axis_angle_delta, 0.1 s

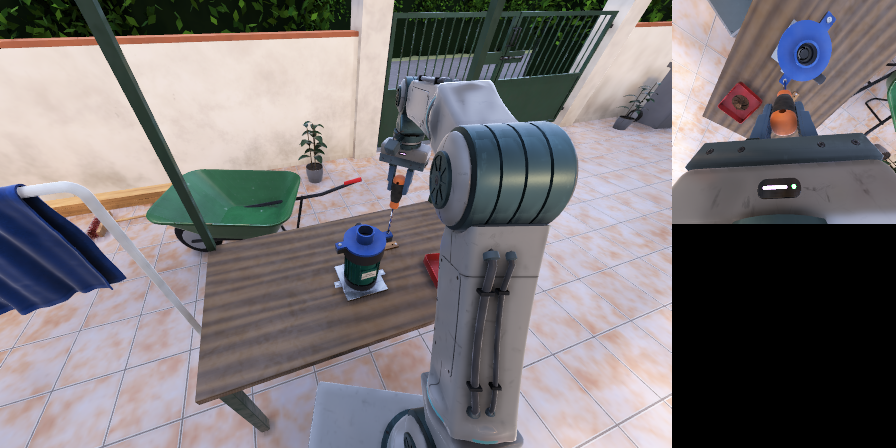R 573 59 383, -1 0 -100, 41 91 0, 31. Base. Head 7 42. Camera 6 160 750, 73 9 -67, 12 -99 0

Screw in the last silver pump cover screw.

position: -0.1 -0.1 -0.3; rotation: 0.02 0.00 -1.00 31.5; gripper: 0.0
base: 0.0 0.0 0.0
head: -0.1 0.0
